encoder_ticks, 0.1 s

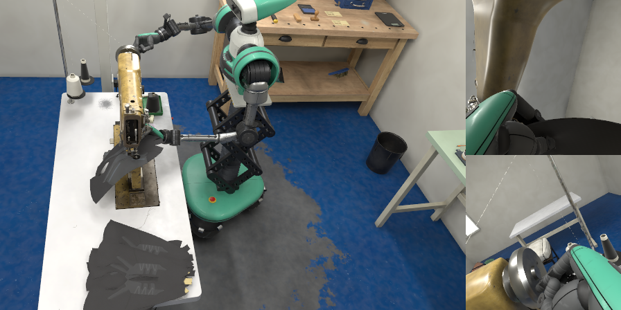R joints 39 52 -38 132 28 -51 115, 497 -55 377, 34 86 -38, 93 -37 1, 0, tips 21 44 80, 16 54 126, 6 44 75, -10 40 66, -22 39 59. L joints -2 12 -7 93 52 43 -75, 548 324 201, 78 62 -9, -33 27 -90, 0, tips 16 -38 126, 23 -51 126, 4 -53 127, -12 -48 122, -28 -49 109. Torso joints 306. Base. Camera 573 1515 1367, -27 -66 -71, -96 21 16
2487,2639,1621,3554,2367,1468,3352,0,21,44,80,16,54,126,6,44,75,-10,40,66,-22,39,59,2028,2190,1971,3110,2641,2533,1196,0,16,-38,126,23,-51,126,4,-53,127,-12,-48,122,-28,-49,109,306,0,0,2048

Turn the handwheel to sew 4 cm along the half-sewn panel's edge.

2477,2586,1580,3482,2333,1518,3321,0,21,45,80,17,46,123,6,44,75,-10,39,67,-22,38,60,2029,2190,1971,3108,2641,2533,1196,0,17,-59,119,20,-40,122,5,-46,123,-12,-48,122,-28,-50,109,306,0,0,2048
